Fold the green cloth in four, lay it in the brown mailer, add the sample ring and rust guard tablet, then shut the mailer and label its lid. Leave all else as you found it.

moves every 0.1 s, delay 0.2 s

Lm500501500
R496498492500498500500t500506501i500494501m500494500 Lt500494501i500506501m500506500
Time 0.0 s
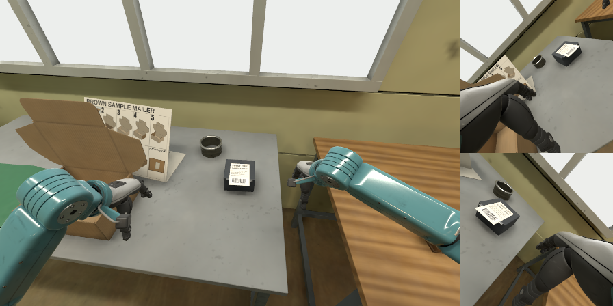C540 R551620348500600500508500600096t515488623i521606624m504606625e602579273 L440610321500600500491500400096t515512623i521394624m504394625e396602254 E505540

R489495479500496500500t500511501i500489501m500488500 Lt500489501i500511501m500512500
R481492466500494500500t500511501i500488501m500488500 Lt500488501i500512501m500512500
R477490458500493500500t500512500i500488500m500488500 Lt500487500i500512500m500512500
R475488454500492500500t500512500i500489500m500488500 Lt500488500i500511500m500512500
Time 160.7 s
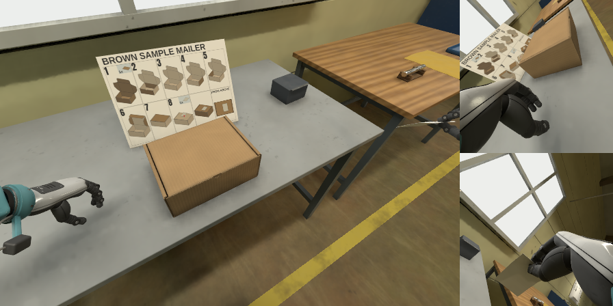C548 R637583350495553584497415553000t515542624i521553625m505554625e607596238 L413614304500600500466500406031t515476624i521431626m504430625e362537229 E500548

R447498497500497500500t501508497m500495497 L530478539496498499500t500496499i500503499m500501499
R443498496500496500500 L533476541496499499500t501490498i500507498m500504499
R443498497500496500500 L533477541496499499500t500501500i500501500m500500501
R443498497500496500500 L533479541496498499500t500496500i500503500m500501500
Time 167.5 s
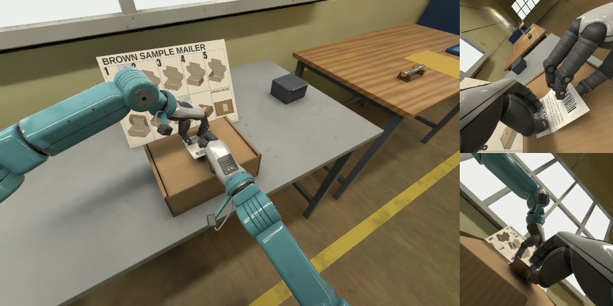C548 R482597339459553574474415546015t515531624i521561625m504562625e553614240 L473602356498600503427501432024t515473624i521434625m504434625e401562292 E500548

Rt499501501
Rt499500501
Lt503499500
hold
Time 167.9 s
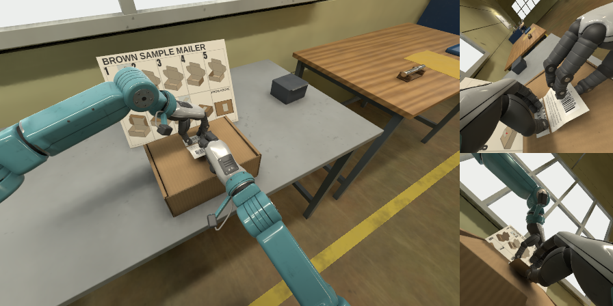C548 R482597339459553574474415546014t515532625i521561625m504562625e553614240 L473602356498600503427501432025t515473624i521433625m504433625e401562292 E500548

R500500500 Lm500501500
R503500495
R507500489t499500499 Li500501500
R511500483
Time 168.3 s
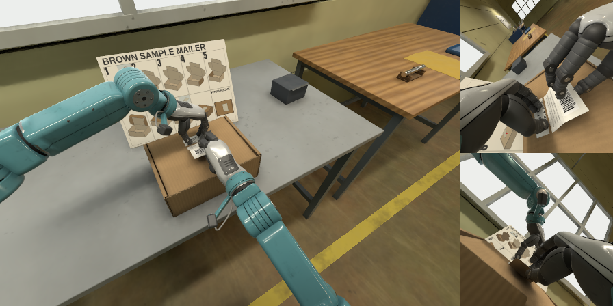C548 R482597339459553574474415546014t515532625i521561625m504562625e553614240 L473602356498600503427501432025t515473624i521433625m504434625e401562292 E500548

R515499480t500500499
R525496484497500499500 Lt501499500
R536492490494500497500
R547488496493500496500
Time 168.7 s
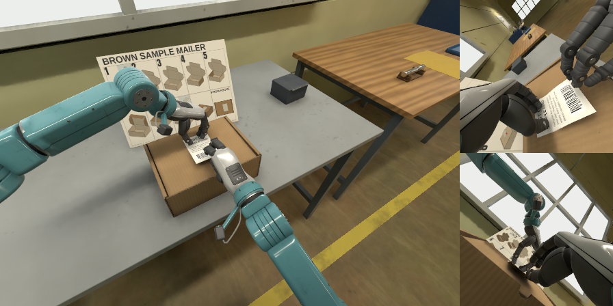C548 R487597332459553574474415546014t514532624i521562625m504562625e557615234 L473602356499600503427501432024t516473624i521434625m504434625e401562292 E500548

R552485501492500496500
R554484503491500495500e563479523 L499500499t500498500
R553484504490500495500 L500494498
R545487503492500495500 L506493490
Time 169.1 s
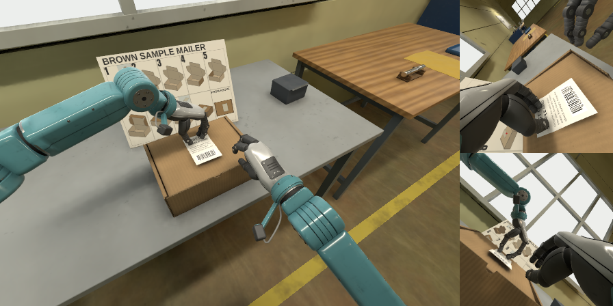C548 R507592330462563568470422555014t515532624i521562625m504562625e577612237 L473602355499600503427501432024t516473624i521434625m504434625e401562292 E500548

R533490501495500497500 L512496480t499501500
R518494501497500498500 L510504482
L504509492
L500510499e499501499
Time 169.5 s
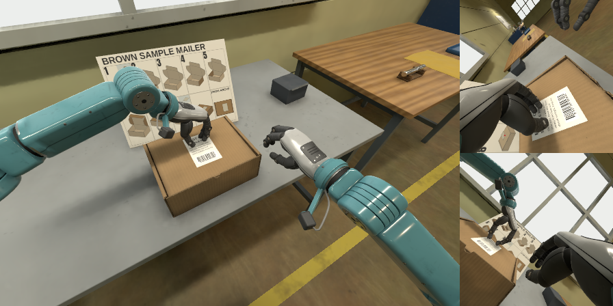C548 R524587330466571561465430562014t515532624i521562625m504562625e598602243 L475600350498600503427501432023t516472624i521434625m504434625e400561291 E500548

L500506500
R500501500 Li500499500m500499500
hold
hold
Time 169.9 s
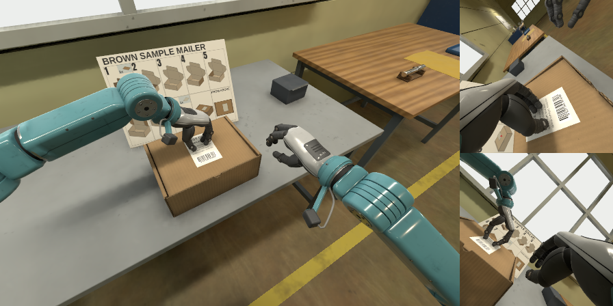C548 R524587330466572560465431563014t515532624i521562625m504562625e600600244 L476602349498600503427501432023t515473624i521434625m504434625e400562291 E500548

hold
L499499500
L501494499
L507493489
L512497479
L509505483
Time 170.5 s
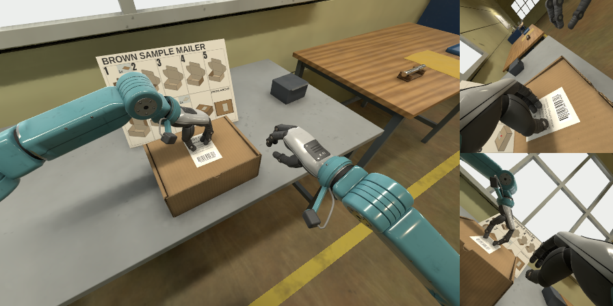C548 R524587330466572560465431563014t515532624i521562625m504562625e600600244 L476601349498600502427500432024t515472624i521434625m504433625e400561291 E500548

L503510494
L500509500
L500505500
L500505500
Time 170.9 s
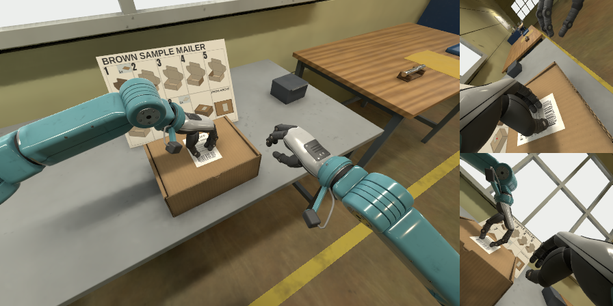C548 R524587330466572561465431563014t515532624i521562625m504562625e600600244 L479602343498600503427501432024t515472624i521434625m504433625e400563290 E500548

hold
hold
L500499500
L501494498
L507493489
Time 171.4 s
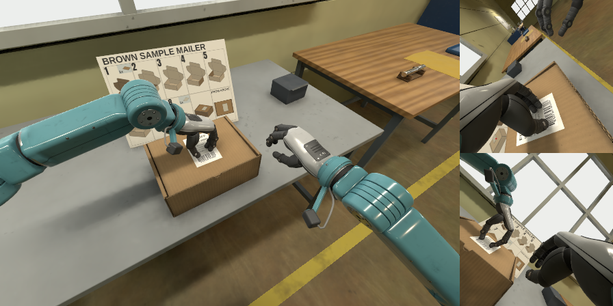C548 R524587330466572561465431563014t515532624i521562625m504562625e600600244 L479602343498600503427501432024t515473624i521434625m504433625e400563290 E500548

L512497480
L510505483
L504509493
L500509499
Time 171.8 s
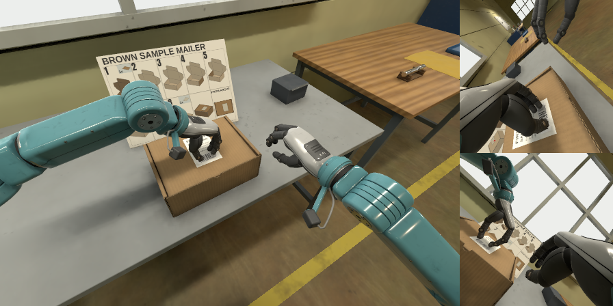C548 R524587330466572560465431563014t515532624i521562625m504562625e600600244 L483601338498600503427501432024t515472624i521434625m504433625e400563290 E500548

L500506500
hold
hold
Rt501496500i500504500m500503500 L499491500t500504500i500496500m500497500
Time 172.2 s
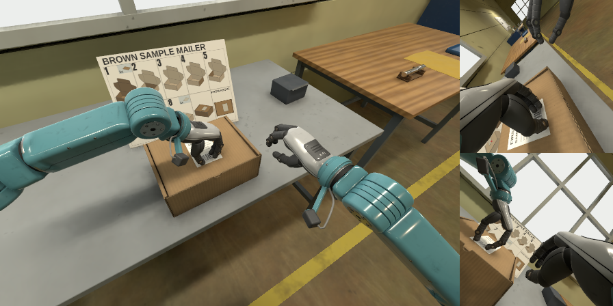C548 R524587330466572561465431563014t515532624i521562625m504562625e600600244 L483603337499600503427501432024t515473624i521434625m504433625e400565290 E500548

Rt501491500i500509500m500509500 L498476499t500511500i500489500m500490500
Rt500486500i500514500m500514500 L490462495501497500500t500511500i500489500m500489500e490479501
Rt500488500i500512500m500512500 L480461486500494500500t500507500i500493500m500493500
L467470477500490500500i500498500
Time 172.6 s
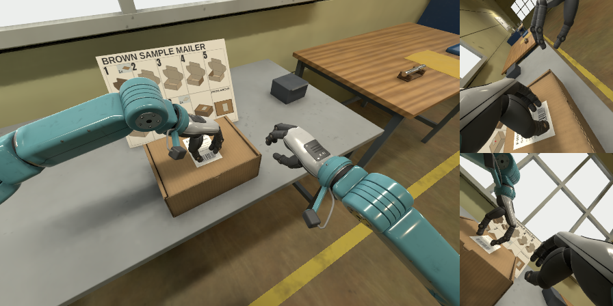C548 R524587330466572560465431563025t515527624i521567625m504567625e600600244 L482597336498600503427501431037t515479624i521427625m504427625e400562290 E500548

L458482471500487500500
L453489468499485500500
L452490468499484500500
L452491468499484500500
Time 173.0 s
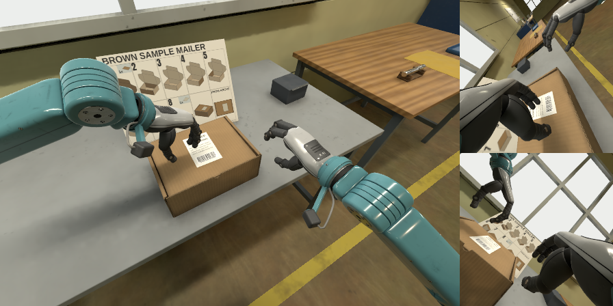C548 R524587330466572560465431563044t515517624i521577625m504577625e600600244 L468586327498600503439501421046t515483624i521423625m504423625e389556285 E500548

L454491468499485500500
L462493474499488500500
L472494483499492500500
L485497492499496501500
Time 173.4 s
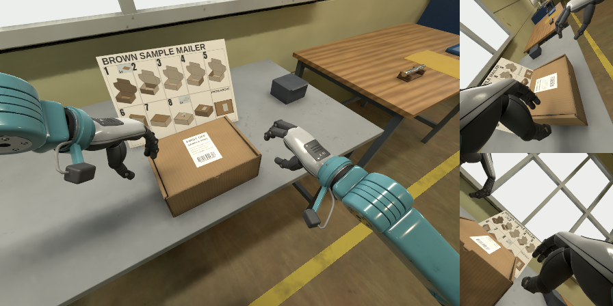C548 R524587330466572560465431563045t515517624i521577625m504577625e600600244 L449582314498600502457501410046t515484624i521423625m504423625e374551268 E500548

hold
hold
hold
hold
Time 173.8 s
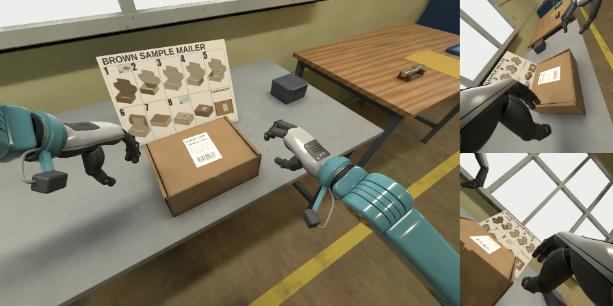C548 R524587330466572560465431563045t515517624i521577625m504577625e600600244 L443580310497600502462501407046t515484624i521423625m504423625e369548260 E500548

hold
hold
hold
hold
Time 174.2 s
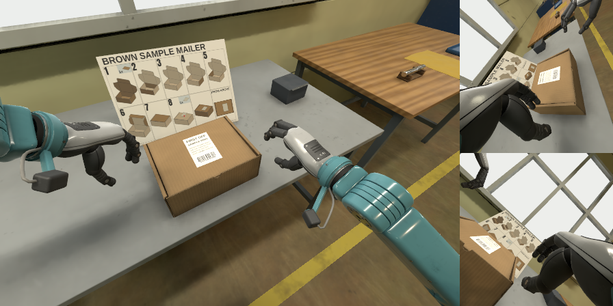C548 R524587330466572560465431563045t515517624i521577625m504577625e600600244 L444580310497600501462500407046t515484624i521423625m504423625e369548260 E500548

hold
hold
hold
hold
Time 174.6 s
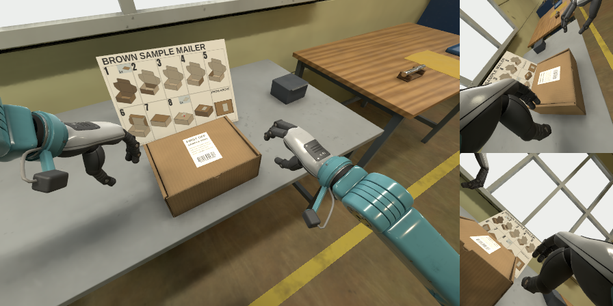C548 R524587330466572560465431563045t515517624i521577625m504577625e600600244 L444580311497600501462500407046t515484624i521423625m504423625e369548260 E500548

done
